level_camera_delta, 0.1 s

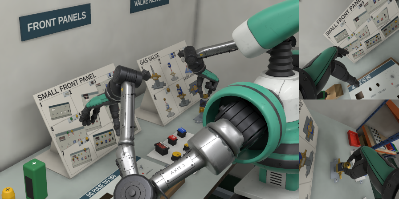R 273 661 1560, 1 100 0, 90 -1 43, 10, tips 15 29 124, 15 63 125, 7 45 63, -10 42 56, -22 41 51. L -115 570 1060, 0 100 0, 78 0 -62, 96, tips 15 12 123, 21 -106 124, 4 -106 125, -13 -107 122, -28 -104 102. Base. Camera 779, 2 41 91, 100 -4 0

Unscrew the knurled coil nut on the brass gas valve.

R500499500499444501490t502519494i503480493m500500500r499500501l500500500 L500500500 B500500500
